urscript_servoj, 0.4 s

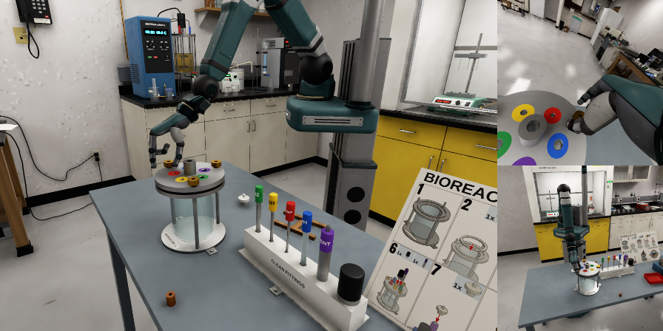R joints -38 37 116 -16 28, 489 378 205, -5 32 -94, 96 28 5, 24, tips 15 21 124, 13 77 128, 6 43 74. Torso joints 738. Base. Camera 206 1105 478, 7 -93 -35, -100 -8 1
servoj([-0.6704, 0.6393, 2.0317, -0.2875, 0.4908])
rq_move(192)
set_thumb([0.015, 0.021, 0.124])
set_index([0.013, 0.077, 0.128])
set_middle([0.006, 0.043, 0.074])
set_torso([0.738])
set_base([0.000, 0.000, 0.0000])

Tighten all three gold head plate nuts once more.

servoj([-0.6617, 0.5851, 2.0665, -0.2596, 0.4851])
set_thumb([0.016, 0.021, 0.124])
set_index([0.012, 0.077, 0.128])
